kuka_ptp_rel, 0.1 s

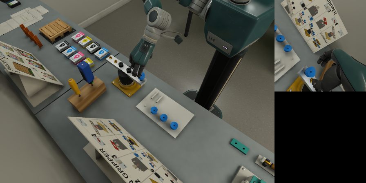R joints 126 48 -118 132 -112 64 -122, 462 -94 204, 10 -22 -97, 89 46 -1, 46, tips 15 16 124, 24 77 125, 6 77 125, -10 40 66, -21 39 59. Torso joints 641. Base. Camera 731 334 765, -28 -50 -82, -83 56 -6

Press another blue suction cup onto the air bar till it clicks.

PTP_REL {A1 0.41, A2 -0.03, A3 0.31, A4 0.25, A5 0.59, A6 0.32, A7 0.03}
GRIP(46.0)
